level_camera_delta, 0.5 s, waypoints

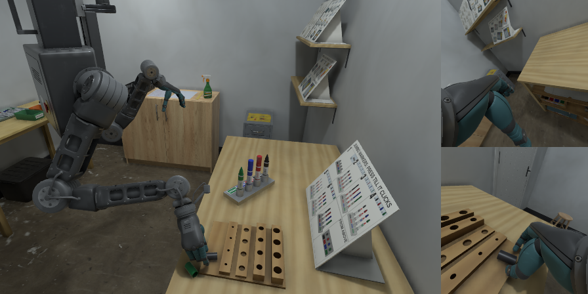R -32 640 546, 33 94 3, 10 -1 -99, 21, tips 15 22 124, 15 72 125, 6 43 74, -10 40 66. L -231 399 1250, 0 100 0, -76 0 -65, 96, tips 15 12 123, 21 -106 124, 4 -106 125, -13 -107 122. Camera 669, 1 44 90, 100 -2 0

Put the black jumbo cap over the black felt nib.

R503506500500500500489t501508500i500492500m500500500r500500499 L500500500500500500500
